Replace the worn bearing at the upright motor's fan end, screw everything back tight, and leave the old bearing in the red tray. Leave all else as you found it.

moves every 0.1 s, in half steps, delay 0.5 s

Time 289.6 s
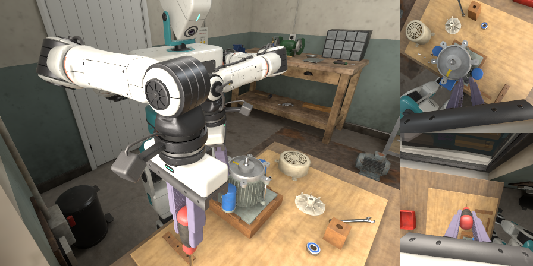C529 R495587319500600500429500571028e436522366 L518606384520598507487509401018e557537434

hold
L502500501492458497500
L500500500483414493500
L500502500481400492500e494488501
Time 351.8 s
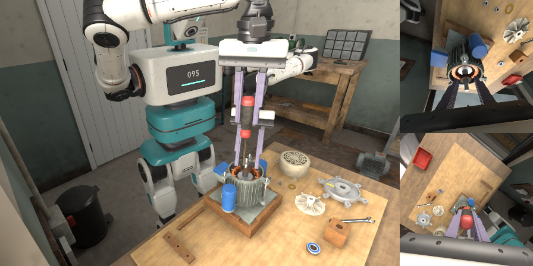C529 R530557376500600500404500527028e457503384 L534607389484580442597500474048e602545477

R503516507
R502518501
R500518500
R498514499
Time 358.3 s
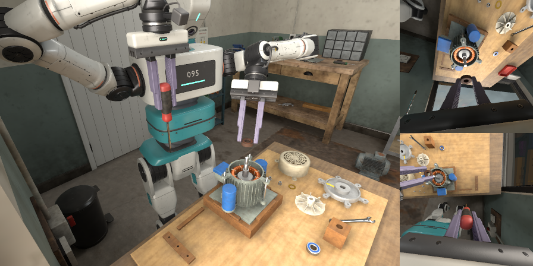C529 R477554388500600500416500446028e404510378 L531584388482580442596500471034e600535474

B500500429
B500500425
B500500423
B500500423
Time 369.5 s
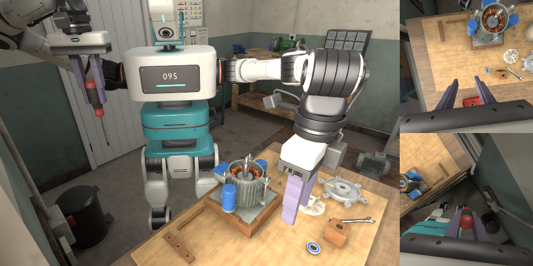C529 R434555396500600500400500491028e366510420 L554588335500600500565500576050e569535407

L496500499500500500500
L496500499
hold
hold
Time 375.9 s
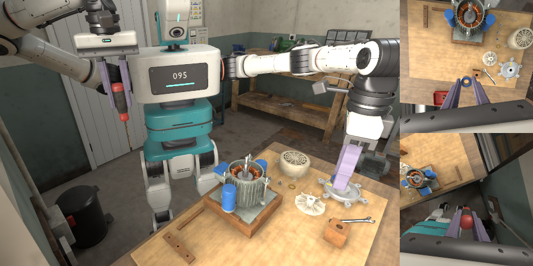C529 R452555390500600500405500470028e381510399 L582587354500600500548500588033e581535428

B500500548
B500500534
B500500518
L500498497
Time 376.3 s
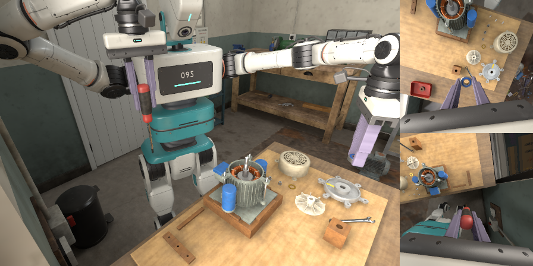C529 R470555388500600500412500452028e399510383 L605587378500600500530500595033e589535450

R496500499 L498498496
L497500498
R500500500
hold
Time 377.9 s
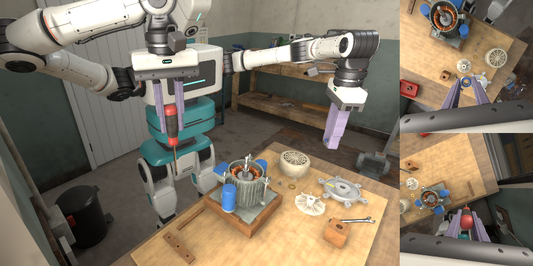C529 R485565366500600501401500483028e412515371 L586588392501600500519500598033e593534465

R522544400497556500500 L382504497e461492458
R522542403497556500500 L392506497e460494459
R520538416497550500500 L427520499
R517530434498538499500 L464534499
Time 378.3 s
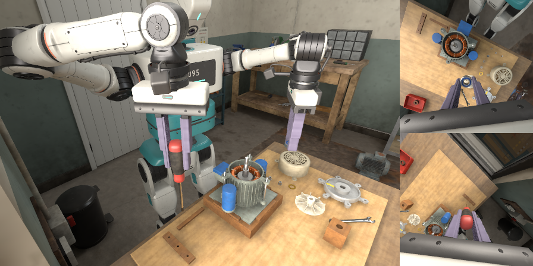C529 R489575344500600501404500527028e419519368 L558589391501600500519500598033e588532459

R511516464498522499500 L490534500
R505504489 L497526500
L500520500
L500520500
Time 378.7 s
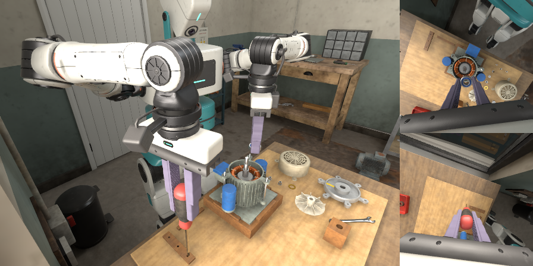C529 R493585324499600501423499563028e431523364 L536591391501600500519500598033e580531451

L502514501
hold
L500498500
hold
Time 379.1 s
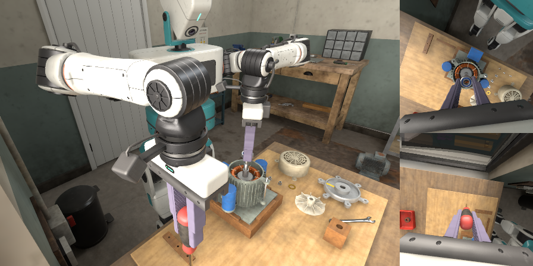C529 R495587319500600500429500571028e435525364 L534598391500600500519500598033e581534450

hold
hold
L500508500
L500516500
L500520500
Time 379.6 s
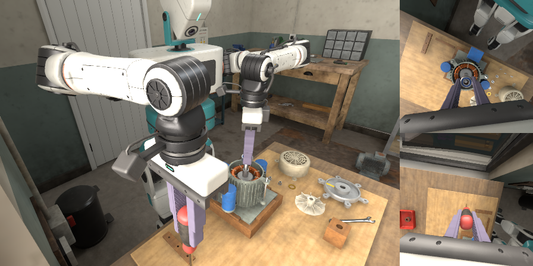C529 R495587319500600500429500571028e435525364 L534599391500600500519500598033e581535450

L500520500
L500520500
L502518501
L502518501
L502518501502498501500
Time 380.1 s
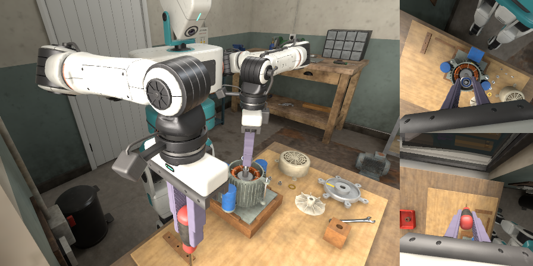C529 R495587319500600500429500571028e435525364 L534602390500600500519500598033e581537450

L502520501502482501500
L502520501503470500500e498500499
L502522501501478498500
L502526501
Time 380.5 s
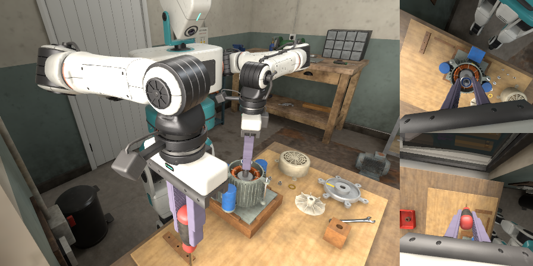C529 R495587319500600500429500570028e435525364 L534604390500600499519501598033e581538450

L502532501
L503536502
hold
hold
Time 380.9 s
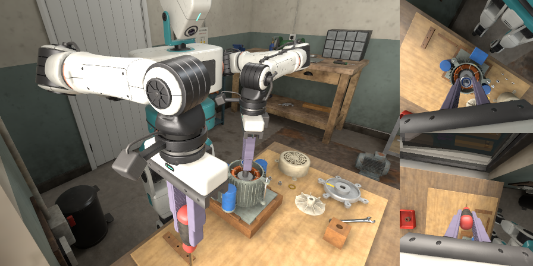C529 R495587319500600500429500570028e435525364 L534605390500600499505501600033e581537450

hold
L503518502
L503510502
L502502501
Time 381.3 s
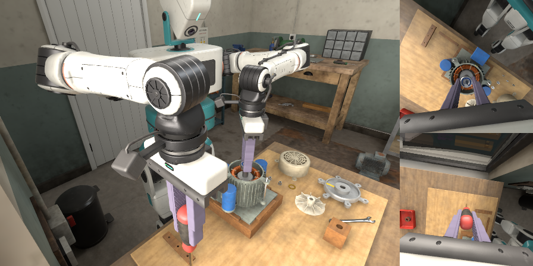C529 R495587319500600500429500571028e435525364 L534606390500600498504502600033e582538450

L502496501
L502494501
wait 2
L500494503500498500510
hold
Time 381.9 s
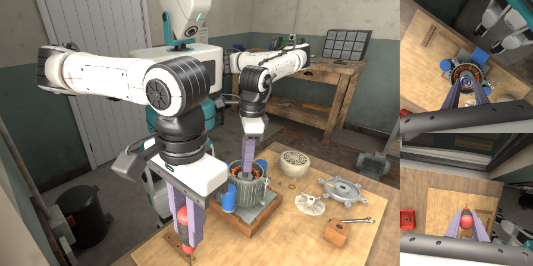C529 R495587319500600500429500571028e435525364 L534606390500600499504501600033e581538450

hold
L500494500
hold
hold
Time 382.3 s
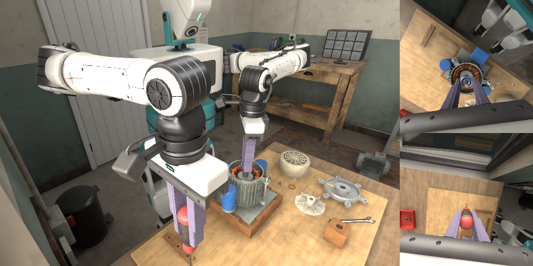C529 R495587319500600500429500571028e435525364 L535606390500600499504501600033e582538450

L500496500
L499484502
L499480502501500498475
hold
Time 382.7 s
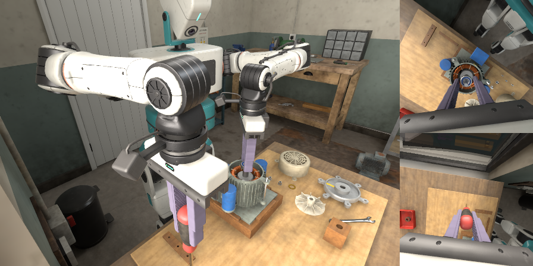C529 R495587319500600500429500570028e435525364 L535605391500600499503501600043e582537450

L498498499
hold
hold
hold
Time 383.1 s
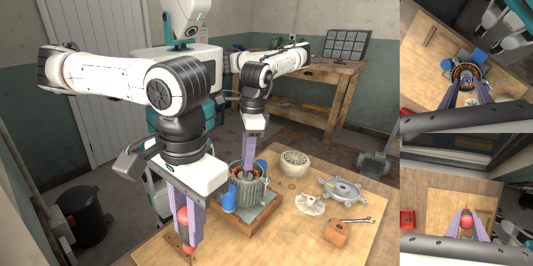C529 R495587319500600500429500571028e435525364 L535603391501600500503500600043e581536450

L500506500
L500514500
L500518500
L500518500
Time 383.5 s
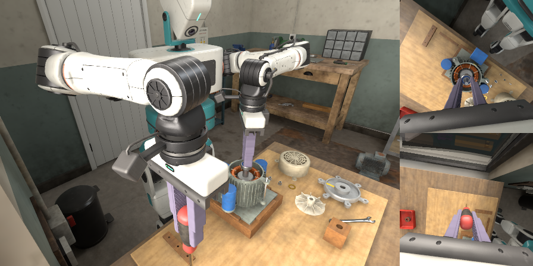C529 R495587319500600500429500571028e435525364 L534602391501600500503500600018e581536449

L500526500
L502534501
L502540501
L502542501
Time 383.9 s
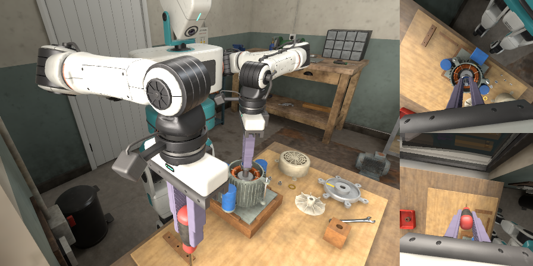C529 R495587319500600500429500570028e435525364 L534604390501600500503500600018e581537449

L502538501
L502536501
hold
R501502496500500500500
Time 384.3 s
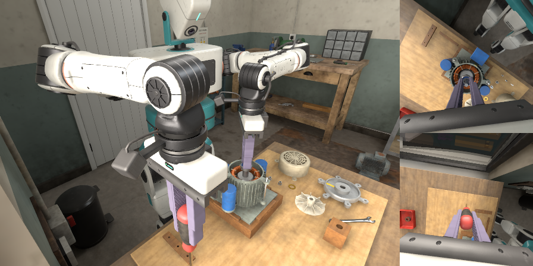C529 R495587319500600500429500570028e435525364 L534606390501600499504501600018e581538449

hold
hold
L502524501
L502508501
R502500497 L502484501502500501500e499484504
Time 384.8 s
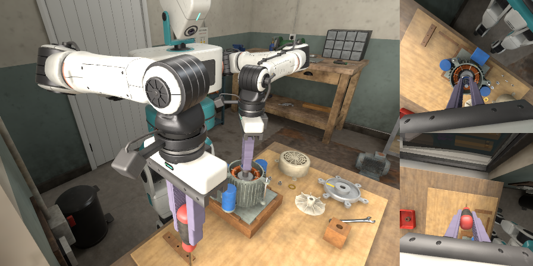C529 R495587319500600500429500570028e435525364 L534606390501600499503501600018e581538449

L502456501502500501514
L502442501
L505448503500502500500
L529470511500508500500
L557490521500516500500
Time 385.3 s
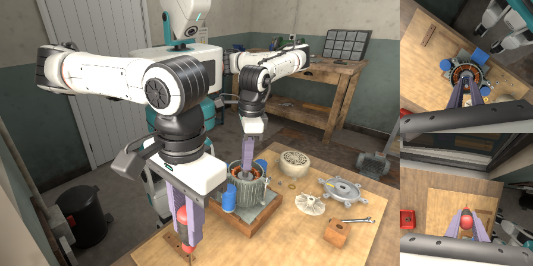C529 R495587319500600500429500571028e435525364 L534606391501600500504500600018e581537449

L582498533500524500500
L600500542500532500500e557508568
L610502546500534500500e554508573
L611502544500532500500
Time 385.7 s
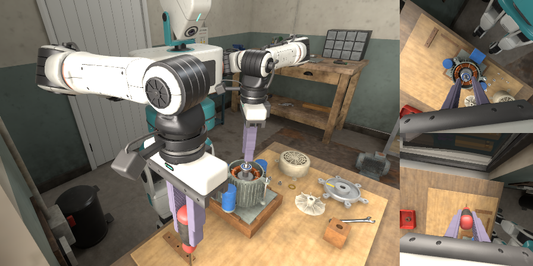C529 R495587319500600500429500570028e435525364 L536595391500600500505500600032e582533452

L608508545501532498500
L600520542501532498500
L580550532501526498500
L555580522501516498500
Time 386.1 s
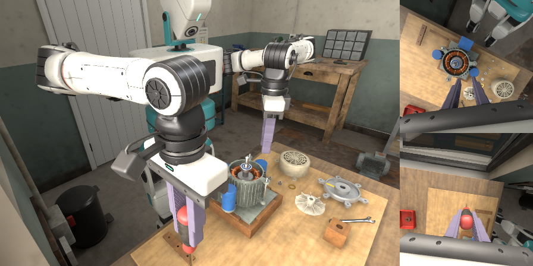C529 R495587319500600500429500570028e435525364 L555594399500600500525500597032e594535466

L529602511501508498500e512540521
L510614503e505538503
L500618500
L498614499
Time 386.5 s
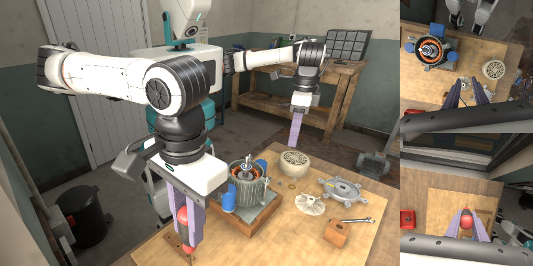C529 R495587319500600500429500571028e435525364 L578597408500600499547501588032e602541480

L498598499
L500578500
L500542500
L500512500
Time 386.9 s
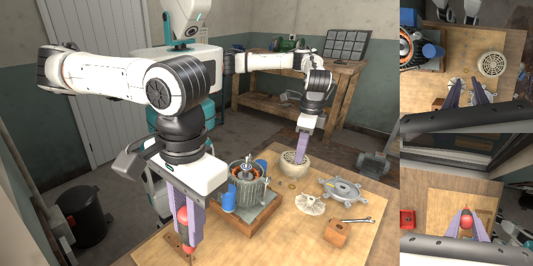C529 R495587319500600500429500571028e435525364 L584621410500600500552499585032e604550482

L500500500
hold
hold
L500512500
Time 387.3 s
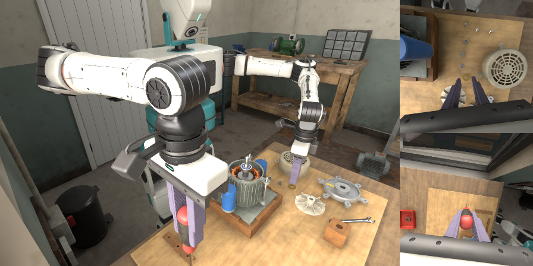C529 R495587319500600500429500571028e435525364 L583641410500600501552499585032e603558481

L500524500
L500524500
L498518499
L498510499
L500504500
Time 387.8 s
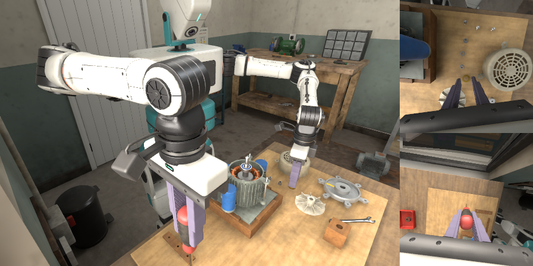C529 R495587319500600500429500570028e435525364 L583641410501600500552500585032e603559481

L500502500499500502492
hold
hold
hold
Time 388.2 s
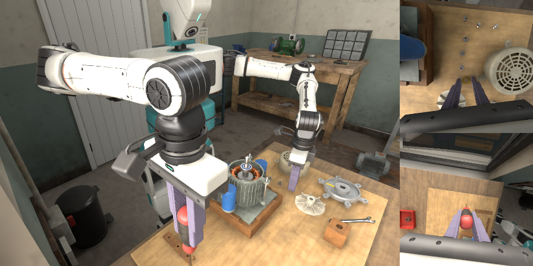C529 R495587319500600500429500570028e435525364 L583646410500600500552500585032e603561480

L500502500
hold
hold
L500490500
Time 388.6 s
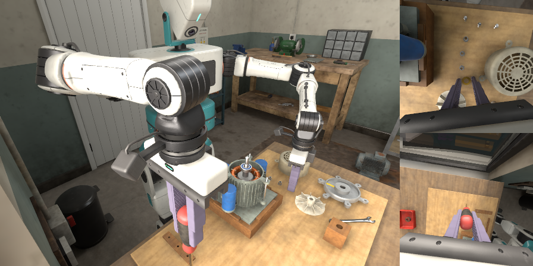C529 R495587319500600500429500570028e435525364 L583646410500600500552500585025e603561481

L500472500e501480498
L500442500
L500418500
L502400501
L502388501
L500384500e497446500
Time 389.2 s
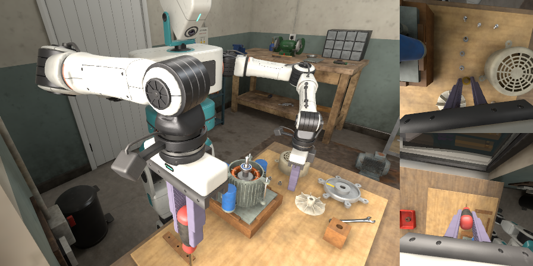C529 R495587319500600500429500571028e435525364 L583645410500600500552500585025e603559481

L497384500
L492384497
L485390494
L460412484
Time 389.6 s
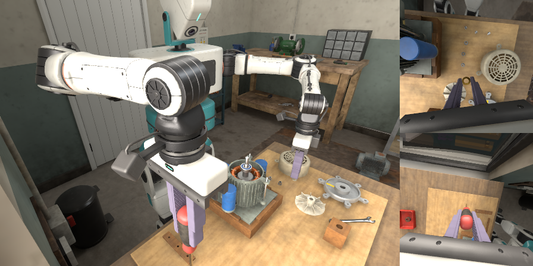C529 R495587319500600500429500571028e435525364 L584625410500600499552501585025e604550483

L432438471e473460451
L409466462501500498500e467468440
L397488459e461480431
L391500457e457488430
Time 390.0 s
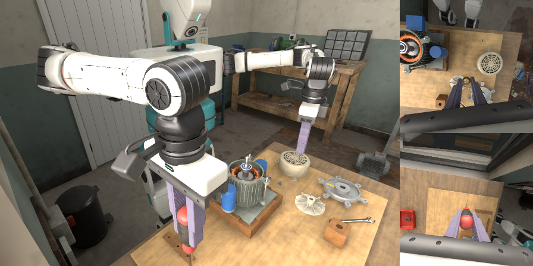C529 R495587319500600500429500571028e435525364 L582599410500600499552501585025e602539482

L392500455e449486430
L394500456
L401504459
L429524472
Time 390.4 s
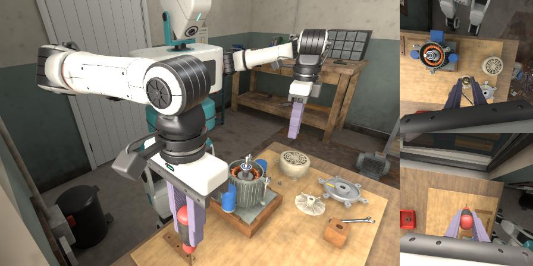C529 R495587319500600500429500571028e435525364 L566587403501600500552500585025e595533469

L462542485
L487552494
L497556498
L500550500
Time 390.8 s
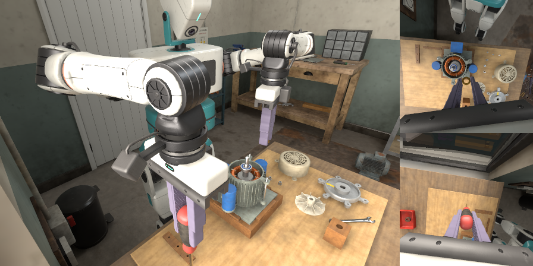C529 R495587319500600500429500571028e435525364 L542587394501600500552499585025e582530453

L502542501
L502532501e504510501
L500522500
L500510500
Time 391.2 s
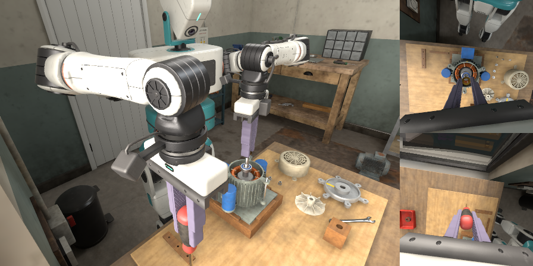C529 R495587319500600500429500570028e435525364 L534597391501600500552500585025e580536449

hold
L500502500
hold
L500502500500500500507
